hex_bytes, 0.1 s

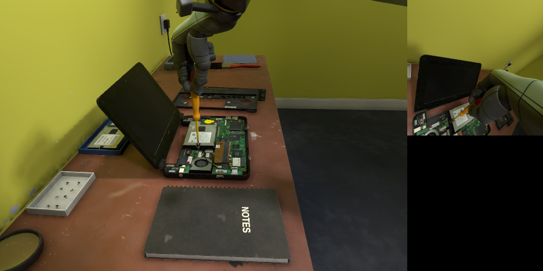R -26 196 566, -2 100 7, -54 -7 84, 3, tips 20 45 148, 30 66 150, 7 68 149, -14 52 67. Camera 359, -2 49 87, 100 4 0

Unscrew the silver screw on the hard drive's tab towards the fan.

8008008007FC80D756FFF800800800800800800800800800800800800
